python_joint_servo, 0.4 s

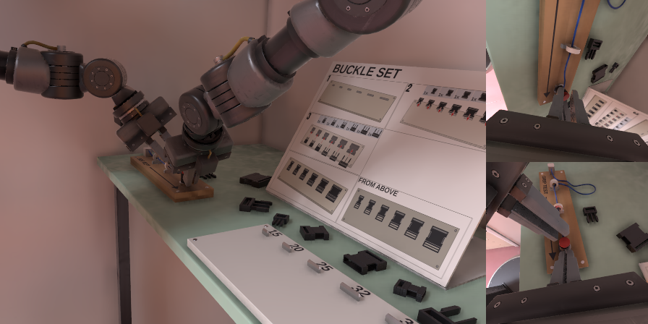R joints -2 48 -68 108 15 -29 -163, 308 -210 819, 53 38 -75, 72 -67 17, 3. L joints 3 -5 -52 83 -13 -48 -73, 331 -171 841, 25 -59 -77, 58 -54 61, 14. Torso joints 931. Base. Camera -436 -539 1064, 93 28 -25, 30 -95 4
right.servo_j([-0.033, 0.833, -1.194, 1.878, 0.261, -0.513, -2.839])
right.gripper.move(0.003)
left.servo_j([0.047, -0.081, -0.910, 1.445, -0.233, -0.846, -1.268])
left.gripper.move(0.014)
torso.move(0.931)
base.move(0.000, 0.000, 0.000)

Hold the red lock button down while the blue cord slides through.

right.servo_j([-0.033, 0.831, -1.194, 1.877, 0.262, -0.513, -2.840])
right.gripper.move(0.000)
left.servo_j([0.065, -0.120, -0.963, 1.430, -0.185, -0.873, -1.260])
